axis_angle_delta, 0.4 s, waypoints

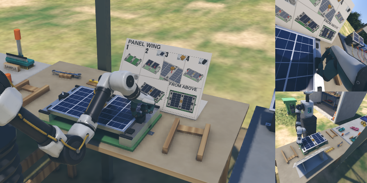R 552 -395 70, 0 1 -100, 89 -46 -1, 2, tips 18 35 105, 18 59 108, 7 44 63, -10 42 57, -22 41 52. Base. Camera -528 -885 811, 80 38 -47, 44 -90 2

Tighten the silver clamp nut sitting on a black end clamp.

position: 0.0 0.2 0.0; rotation: -0.01 0.01 -1.00 46.1; gripper: 0.0; thumb: 0.0 0.2 0.0; index: 0.1 -0.3 -0.1; middle: 0.0 0.1 -0.1; ring: 0.0 0.1 -0.1; little: 0.0 0.1 -0.1
base: 0.0 0.0 0.0
